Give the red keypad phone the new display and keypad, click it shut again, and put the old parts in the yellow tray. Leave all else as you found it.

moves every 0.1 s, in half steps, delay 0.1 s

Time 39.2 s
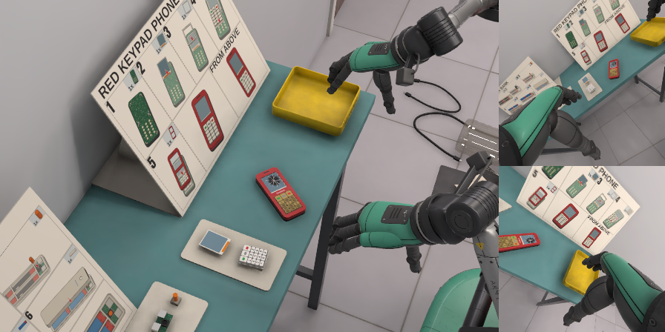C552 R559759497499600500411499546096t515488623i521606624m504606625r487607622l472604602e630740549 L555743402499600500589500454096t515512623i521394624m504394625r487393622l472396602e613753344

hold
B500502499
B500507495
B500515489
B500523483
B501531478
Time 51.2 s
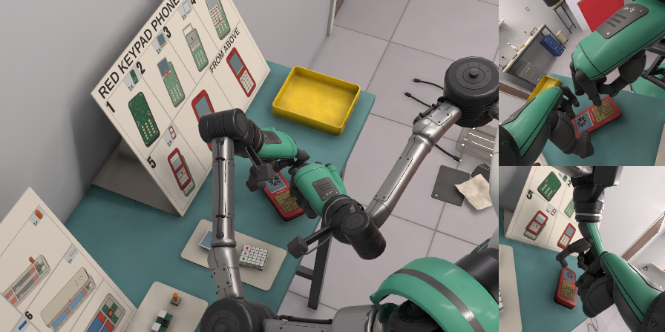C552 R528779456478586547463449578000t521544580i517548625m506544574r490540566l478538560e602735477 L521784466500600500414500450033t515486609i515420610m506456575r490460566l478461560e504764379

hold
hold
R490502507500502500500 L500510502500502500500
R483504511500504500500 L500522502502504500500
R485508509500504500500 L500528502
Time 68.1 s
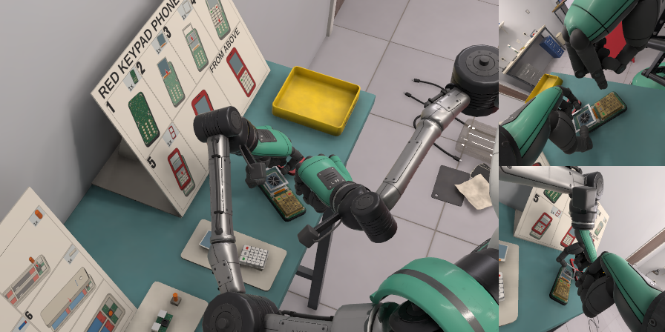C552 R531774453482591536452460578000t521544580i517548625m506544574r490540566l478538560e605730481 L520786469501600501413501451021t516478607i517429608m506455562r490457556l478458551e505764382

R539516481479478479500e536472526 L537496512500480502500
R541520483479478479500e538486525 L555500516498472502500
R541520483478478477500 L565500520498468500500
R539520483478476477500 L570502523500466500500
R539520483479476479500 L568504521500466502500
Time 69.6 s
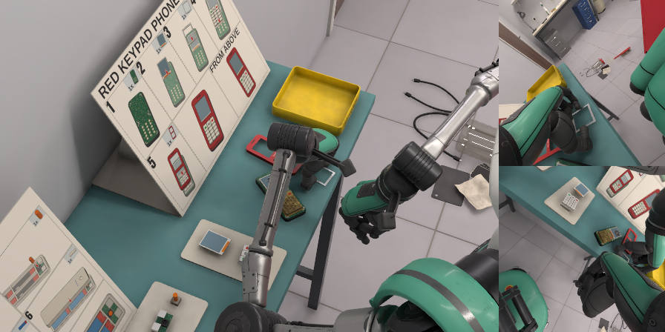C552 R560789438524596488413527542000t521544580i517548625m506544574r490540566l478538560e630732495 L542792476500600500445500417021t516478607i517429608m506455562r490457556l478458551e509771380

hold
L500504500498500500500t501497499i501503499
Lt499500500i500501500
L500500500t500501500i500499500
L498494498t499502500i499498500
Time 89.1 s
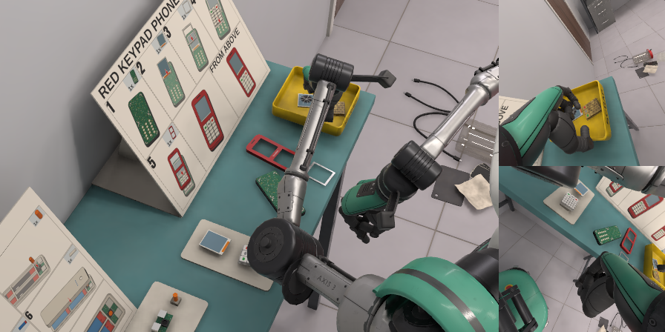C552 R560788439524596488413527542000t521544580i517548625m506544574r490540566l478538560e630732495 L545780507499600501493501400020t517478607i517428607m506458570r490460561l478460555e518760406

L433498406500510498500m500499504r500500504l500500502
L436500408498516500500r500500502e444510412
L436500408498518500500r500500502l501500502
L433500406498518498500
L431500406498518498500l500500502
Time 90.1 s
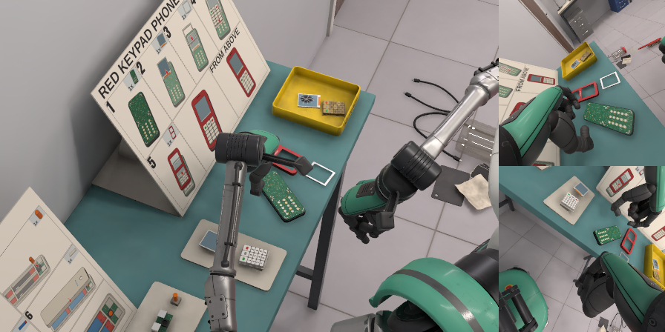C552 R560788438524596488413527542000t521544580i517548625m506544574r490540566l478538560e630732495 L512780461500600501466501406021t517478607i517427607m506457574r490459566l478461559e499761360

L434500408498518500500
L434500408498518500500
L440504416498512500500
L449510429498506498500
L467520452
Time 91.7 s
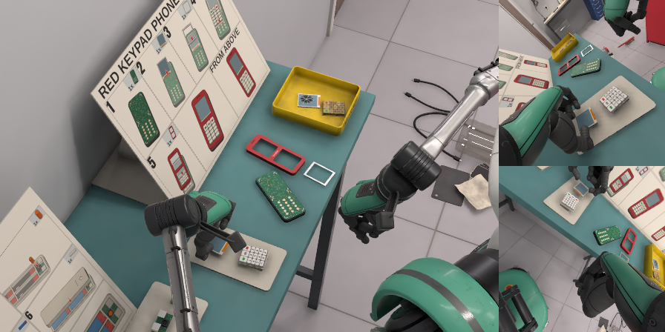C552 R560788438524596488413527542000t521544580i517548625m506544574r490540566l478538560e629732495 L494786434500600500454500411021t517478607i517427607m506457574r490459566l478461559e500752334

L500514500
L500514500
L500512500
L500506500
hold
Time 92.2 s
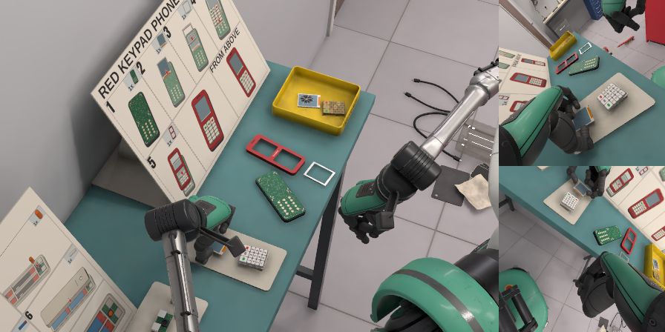C552 R559788438524596488413527542000t521544580i517548625m506544574r490540566l478538560e629732495 L493789434500600500454500411021t517478607i517427607m506457574r490459566l478461559e501752334

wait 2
Lt500495500i500505501
hold
Li500505500
Lt500501499i501502499
Lt500498498i501504497m500500499r500500499l501500499
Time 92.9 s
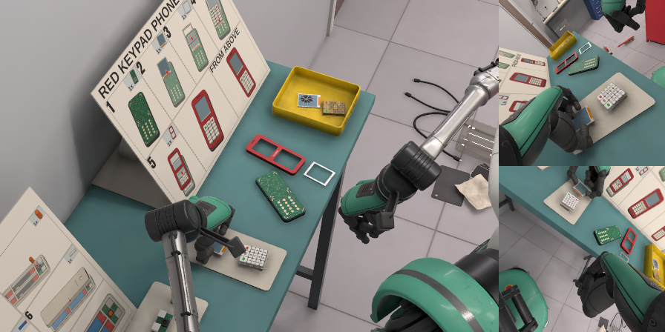C552 R560788438524596488413527542000t521544580i517548625m506544574r490540566l478538560e629732495 L493789434500600500454500411018t517476607i517430609m506457574r490459566l478461559e501752334

Lt500495498i501506497m500500497r500500497l501500497
Lt500493498
Li501507498m500500497r500500497l501500497
Lm500500497r500500497l501500498
Lm500500497l500500498
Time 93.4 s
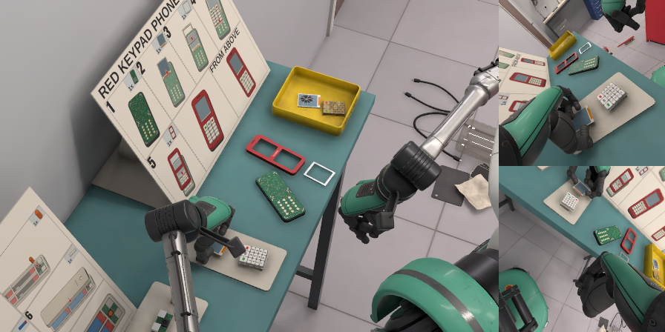C552 R560788438524596488413527542000t521544580i517548625m506544574r490540566l478538560e629732495 L493789434500600500454500411018t517477607i517430608m506456570r490460562l479461556e501752334

Lm500500497r500500497l500500498
hold
L500496500m500500497r500499497l500499498
L502490502
L511482513m500500497r500499498l500499498e495494510
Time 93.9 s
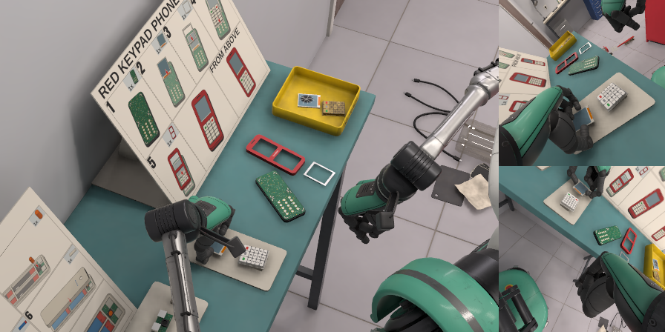C552 R559788438524596488413527542000t521544580i517548625m506544574r490540566l478538560e629732495 L493788434500600500454500411018t517477607i517431608m506456566r490459558l479460553e500752334

L522478527e494506524
L535484544500510500500
L546494555500520500500m500499499r499499499l500499499
L548498559500528500500
L546498557500534500500
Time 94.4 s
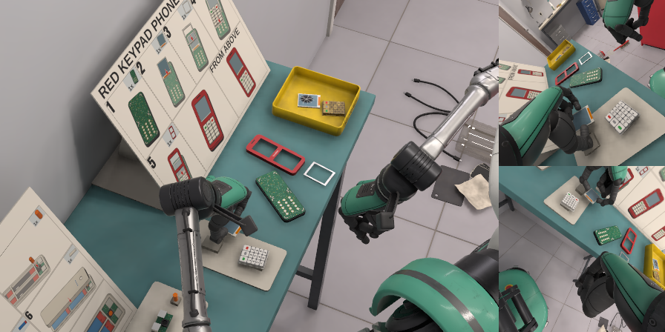C552 R559788438524596488413527542000t521544580i517548625m506544574r490540566l478538560e629732495 L502785445500600500444500417019t517477607i517431608m506456563r490458556l478458551e499758347

L546498555502536500500
L546498555502536500500
L546500555500536500500
L544500557500538500500
L544502555500536500500
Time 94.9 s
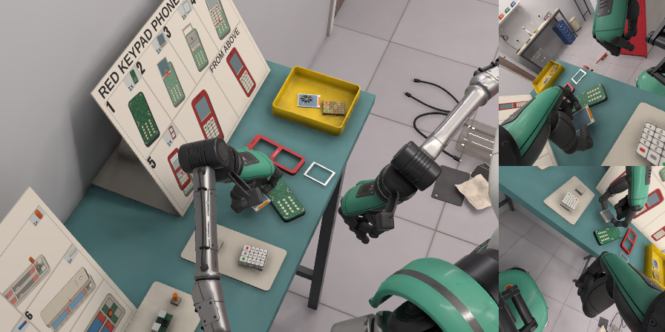C552 R559788438524596488413527542000t521544580i517548625m506544574r490540566l478538560e629732495 L514785459500600500420500440019t517477607i517431608m506455563r490458556l478458551e501762368

L542504551502530500500
L531510538502518500500
L518516523
L509512509
hold
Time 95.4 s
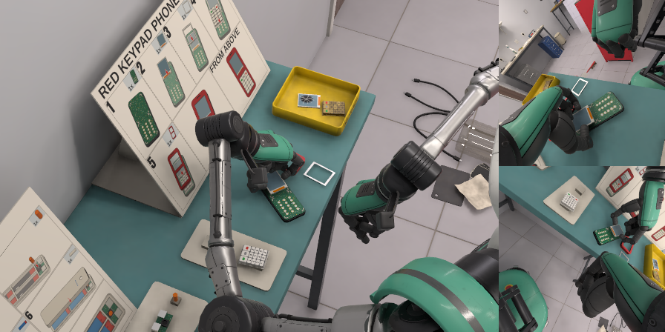C552 R560788439524596488413527542000t521544580i517548625m506544574r490540566l478538560e629732495 L521788468500600501412500452019t517477607i517431608m506455563r490458556l478458551e504763379

hold
hold
L498502500496498500500
L498504500492498501500
L498506500492498501500
L500508500
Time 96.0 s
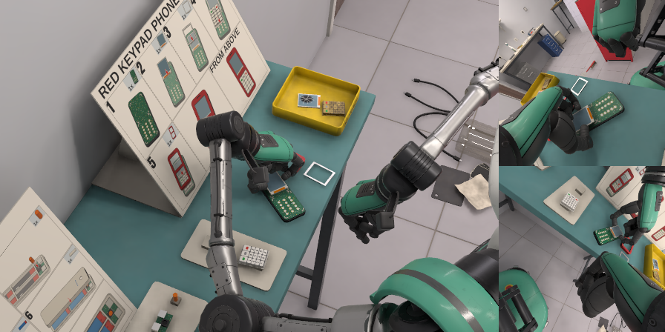C552 R560788438524596488413527542000t521544580i517548625m506544574r490540566l478538560e629732495 L520789468500600497413499451019t517477607i517431608m506455563r490458556l478458551e504763381

L500508500
L500506498
L500504498
hold
hold
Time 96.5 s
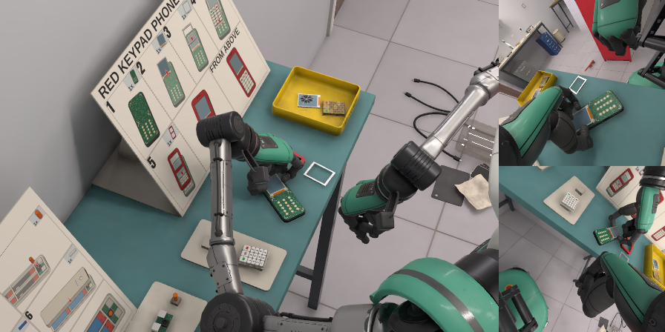C552 R560788438524596488413527542000t521544580i517548625m506544574r490540566l478538560e629732495 L520790467500600497413498451019t517477607i517430608m506455563r490458556l478458551e504763380

L500500500t500497499i500504499
L500498500t500500501i500501500
L500496500t500501500i500499500
L502490502t500502500i500498500
L514478505t500503500i500497500
L529468510500498500500t500503500i500496500m500501505r500502503l500501501
L543474515500486500500m500502507r500502506l501502505
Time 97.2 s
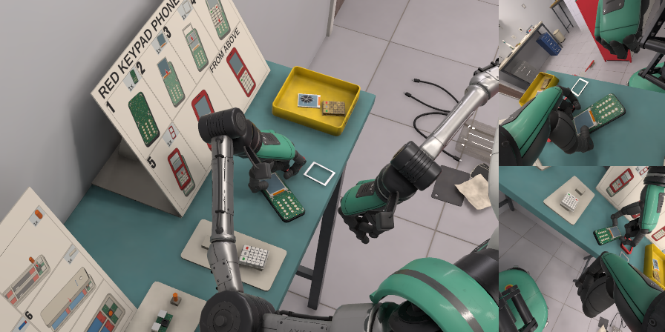C552 R559788438524596488413527542000t521544580i517548625m506544574r490540566l478538560e629732495 L523786468500600497413498450023t517480607i517428608m506456564r490458557l478459551e504762382

L549488519502472500500m500501507r500500505l500501504
L554498520504462500500m500500506r500500503l500501503e501510488
L551500519504460502500r500500502l501502503
L551500519502460502500m500499503r500500502
L551504519502460500500r500500502l501501503
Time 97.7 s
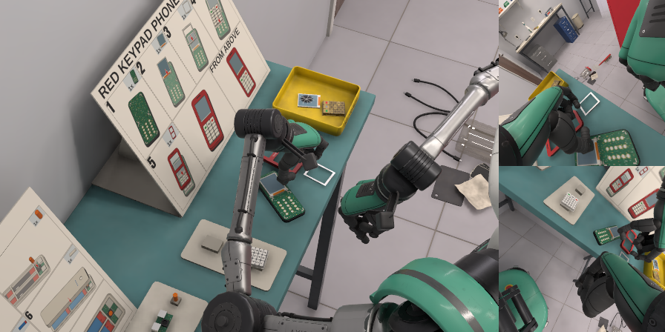C552 R559788438524596488413527542000t521544580i517548625m506544574r490540566l478538560e629732495 L536785473500600498432498427024t517481607i517426608m506457573r490460563l479462557e505765381

L543510517504470500500m500500501r500500502
L533518512502482500500r500500502
L516514505502492500500l500499501
Lr500500501
hold
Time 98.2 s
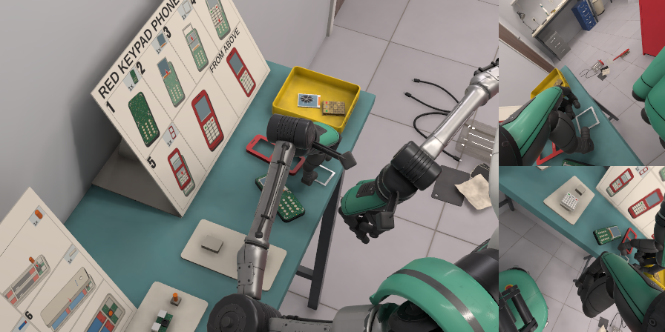C552 R560788438524596488413527542000t521544580i517548625m506544574r490540566l478538560e629732495 L543787476500600500444500417024t517481607i517426608m506457574r490460566l479461559e507767381

L500498500500500500500
hold
L502502500
L502510496
L504516496
L502518498
L500514500
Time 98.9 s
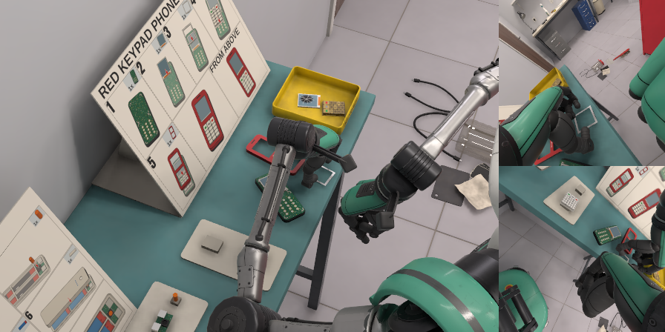C552 R560788438524596488413527542000t521544580i517548625m506544574r490540566l478538560e629732495 L543790475500600500444500417024t517481607i517426608m506457574r490460566l479461559e507768380

L500512500
hold
hold
L500500500
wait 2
Lt500496500i500505500
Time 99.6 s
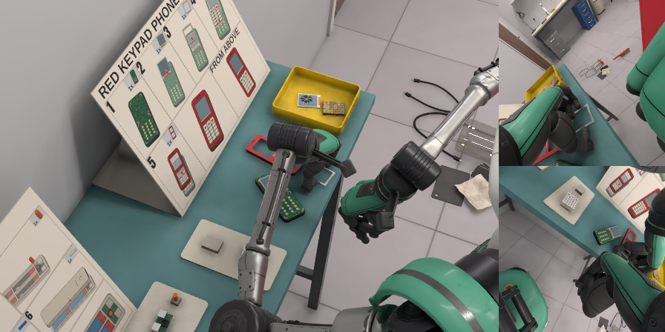C552 R560788438524596488413527542000t521544580i517548625m506544574r490540566l478538560e629732495 L543792476500600500444500417024t517481607i517426608m506457574r490460566l479461559e507769380

hold
Li500505500
Lt500500499i500501499
Lt500498498i501503498m500500499r500500499l500500499
Lt500495498i501505498m500500497r500500497l501500497
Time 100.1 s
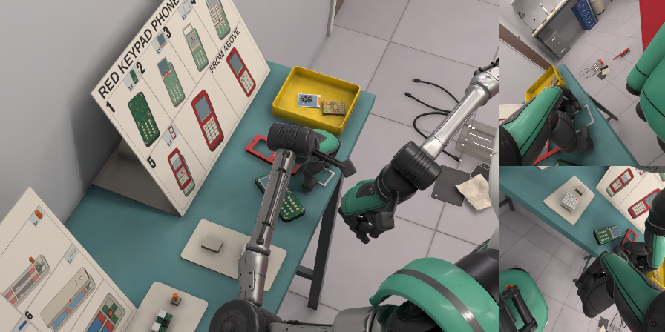C552 R560788438524596488413527542000t521544580i517548625m506544574r490540566l478538560e629732495 L543792476500600500444500417021t517479606i517430608m506457574r490460566l478461559e507769380

Lt500493498i501506498
Lm500500497r500500497l501499497
Li501507498m500500497r500500497l501499497
Lm500500497
Lm500500497r500500497l500500498
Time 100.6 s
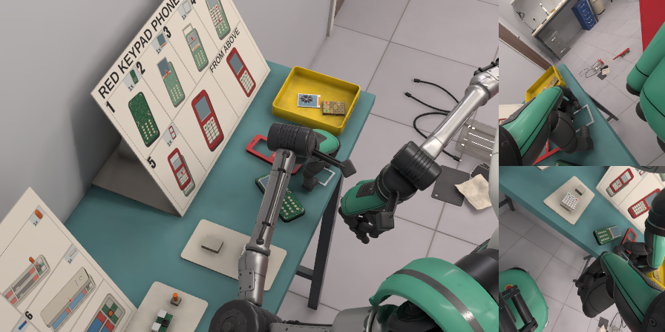C552 R560788438524596488413527542000t521544580i517548625m506544574r490540566l478538560e629732495 L543792476500600500444500417021t517478607i517429608m506456570r490460561l479460555e507769380

hold
Lm500500497r500499497l500500498
hold
L500494500m500500497r500499498l500499498
L498488498
L490474497500502500500
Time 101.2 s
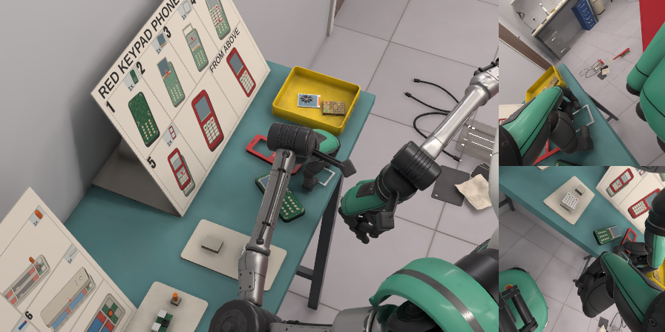C552 R560788438524596488413527542000t521544580i517548625m506544574r490540566l478538560e629732495 L543791476500600500444500417020t517478607i517429608m506456565r490459557l478460552e507769380

L477466492500506502500m500499498r500499499l500499499
L461470487500518500500
L451484481498530500500
L442494480498538500500
L442496480500540500500
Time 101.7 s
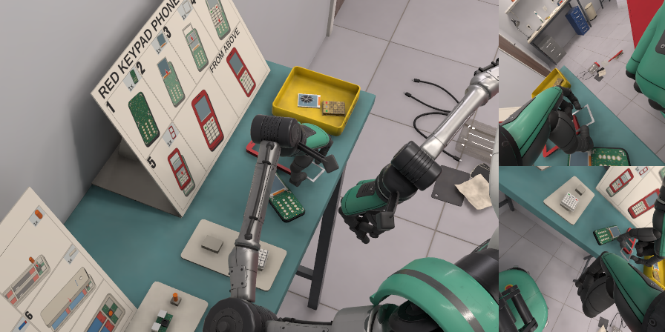C552 R560788438524596488413527542000t521544580i517548625m506544574r490540566l478538560e629732495 L535786472500600499432499426021t517478607i517429608m506455562r490458556l478458551e504765379

L442498480500540498500
L444502480500538498500
L455508483500528500500
L471514488500516500500
L485512493
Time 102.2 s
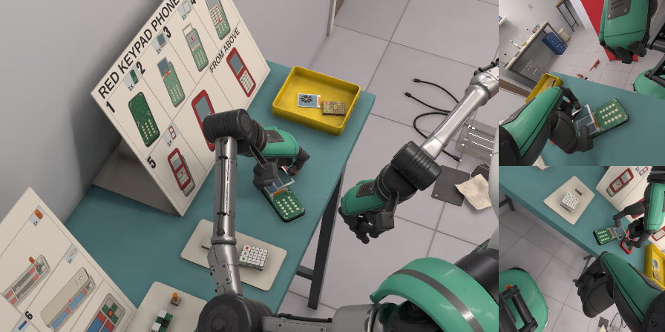C552 R559788438524596488413527542000t521544580i517548625m506544574r490540566l478538560e629732495 L521787468500600500414500450021t517478607i517429608m506455562r490458556l478458551e503762379

hold
hold
hold
L500502500498498498500
L500504502496496494500
L502508500
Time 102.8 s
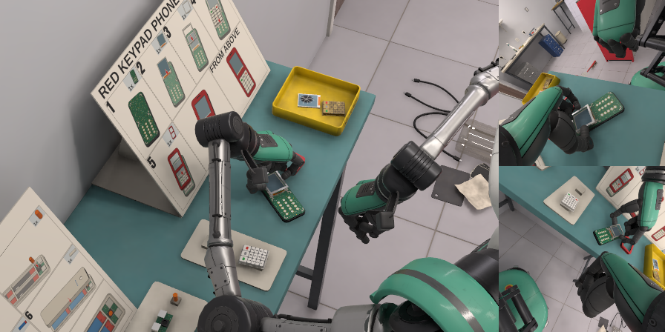C552 R560788438524596488413527542000t521544580i517548625m506544574r490540566l478538560e629732495 L520788467501600499413500450021t517478607i517429608m506455562r490458556l478458551e503763379

L502510500498498498500
L500508500
L500506500
L500506500
L500508500
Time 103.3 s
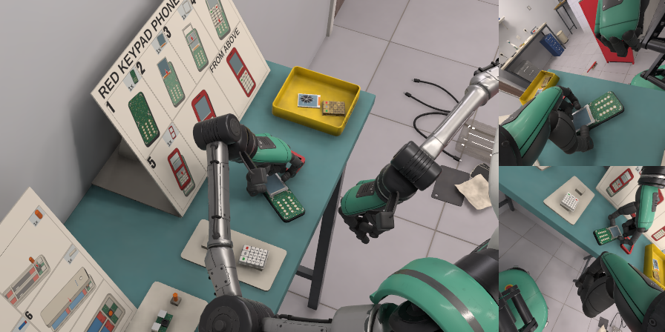C552 R560788438524596488413527542000t521544580i517548625m506544574r490540566l478538560e629732495 L520790467503600498414501449021t517478607i517429608m506455562r490458556l478458551e504763379

L500508500
hold
L500504500
L500500500
hold
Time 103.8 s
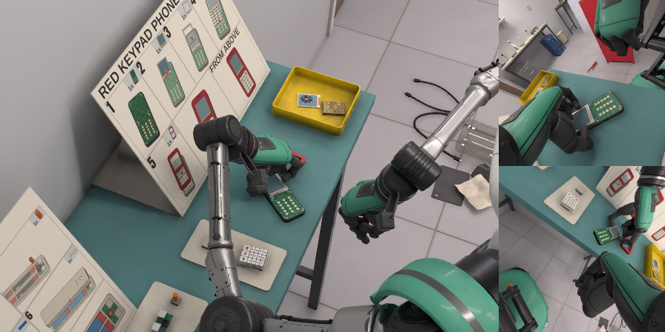C552 R560788438524596488413527542000t521544580i517548625m506544574r490540566l478538560e629732495 L520790467503600498414501449021t517478606i517429608m506455562r490458556l478458551e504763379

hold
L500498500t500497499i500504499
Lt500500499i500501500
L500494500t500501500i500499500
L500488498t500502500i500498500
L497476488t500502500
L494468472500498500500i500498500m500501505r500502503l500501501
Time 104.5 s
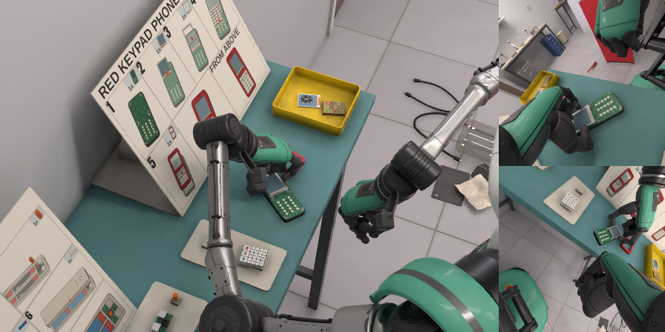C552 R559788439524596488413527542000t521544580i517548625m506544574r490540566l478538560e629732495 L520789467503600498414501449022t517479606i517428608m506455562r490458556l478458551e503763379

L489474453500492500500m500501506r500502506l501502505
L488486441500482500500m500499507r500500505l500501504
L486496441500472502500m500500506r500500503l501501506
L488498447500466502500m500500505r500500502
L489500453500462502500m500501504r500500502l501501504
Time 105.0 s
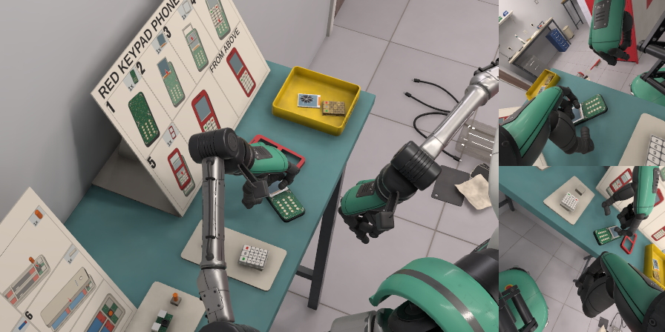C552 R559788438524596488413527542000t521544580i517548625m506544574r490540566l478538560e630732495 L517784455502600499422501437024t517480606i517426608m506456571r490459562l479460557e500762362

L491500455500462502500r500500502l500500502e494480416
L491500453500462502500r500500502
L489498453500462502500r500500502
L489500453500460500500
L489500455500460500500
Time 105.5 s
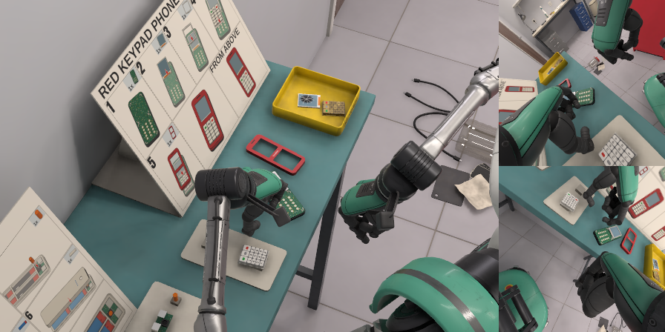C552 R560788438524596488413527542000t521544580i517548625m506544574r490540566l478538560e630732495 L514784443501600500448500415024t517480606i517426608m506457574r490459565l479461559e500755341

L489500455500462502500
L491500455500466502500
L491498455500478502500
L491498459500490500500
L494498474
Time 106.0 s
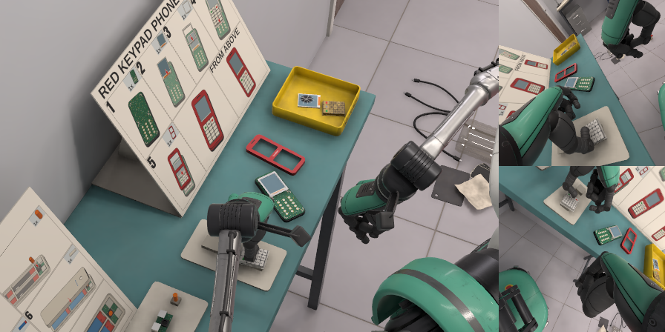C552 R560788438524596488413527542000t521544580i517548625m506544574r490540566l478538560e630732495 L512784431500600500473500404024t517481606i517426608m506457574r490459566l479461559e502737324

hold
L500500500500500500500
hold
hold
L497502488
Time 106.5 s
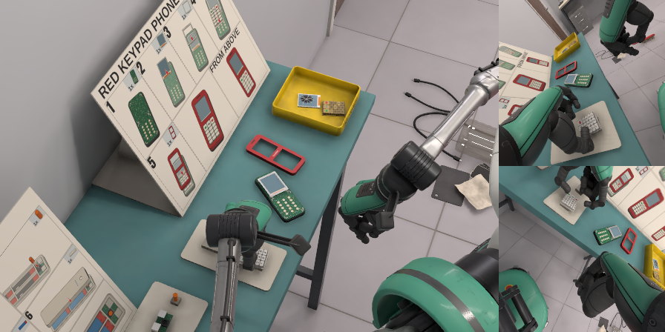C552 R559788439524596488413527542000t521544580i517548625m506544574r490540566l478538560e630732495 L511784429500600500474500404024t517481606i517426608m506457574r490459566l479461559e502735323

L495504480500502500500
L497508482
L499514492
L500518498
L500518500
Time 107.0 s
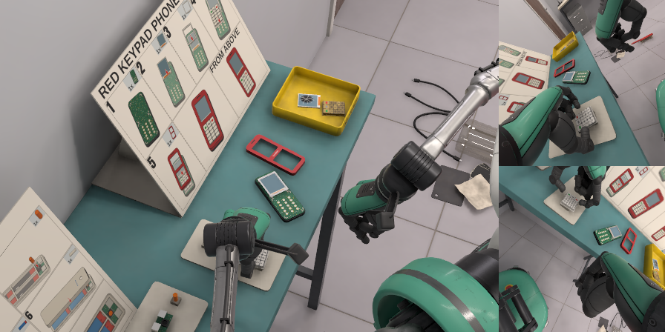C552 R560788438524596488413527542000t521544580i517548625m506544574r490540566l478538560e630732495 L511787426500600500473500404024t517481606i517426608m506457574r490459566l479461559e503728320

L500514500
L500510500
hold
hold
hold
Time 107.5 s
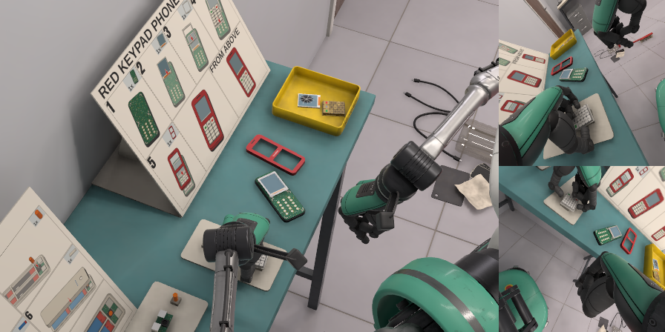C552 R560788438524596488413527542000t521544580i517548625m506544574r490540566l478538560e630732495 L511789426500600500473500404024t517481606i517426608m506457574r490459566l479461559e503729321

Lt500496500i500505500
hold
Li500505500
Lt500497500i501505500
Lt500500499i501502499
Lt500497499i501504498m500500498r500500498l500500498
